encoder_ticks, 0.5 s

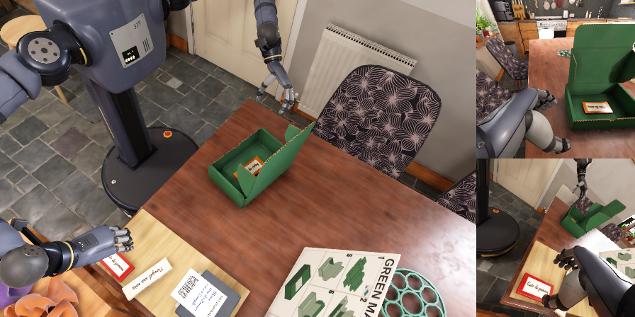R joints 54 84 -62 89 124 -76 -84, 428 -441 855, 1 1 -100, 16 99 1, 66, tips 15 7 124, 21 88 126, 4 87 125, -13 88 122, -28 90 109. L joints 90 75 -104 124 60 -33 80, 494 204 888, 2 -57 -82, -100 -7 2, 75, tips 15 -2 124, 21 -92 126, 4 -92 125, -13 -92 122, -27 -93 108. Torso joints 610. Base. Camera 775 -443 1612, -28 47 -84, 81 59 6
2667,3005,1348,3064,3459,1183,1097,66,15,7,124,21,88,126,4,87,125,-13,88,122,-28,90,109,3075,2904,862,3462,2731,1667,2959,75,15,-2,124,21,-92,126,4,-92,125,-13,-92,122,-27,-93,108,610,0,0,2048

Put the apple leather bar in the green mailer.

2637,2964,1335,3002,3447,1155,988,68,15,5,124,21,88,126,4,89,125,-13,89,122,-28,90,109,3075,2903,862,3462,2732,1667,2958,75,15,-2,124,21,-92,126,4,-92,125,-13,-92,122,-27,-93,108,610,0,0,2048
